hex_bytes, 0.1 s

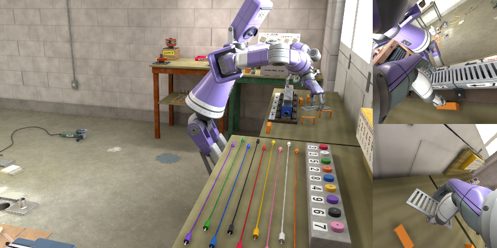R 663 486 1791, 0 100 0, 31 0 -95, 47, tips 15 15 124, 23 77 125, 7 77 125, -10 42 56. L 703 482 2307, -1 100 0, 99 1 16, 80, tips 15 0 124, 24 -95 125, 6 -95 125, -10 -40 65. Base. Camera 1499, 0 31 95, 100 0 0

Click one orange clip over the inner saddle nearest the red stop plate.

81A6C98037F57FC6BCA858008008008008008008008008008008008008118B98048037F868C282800800800800800800800800800800800800800800800
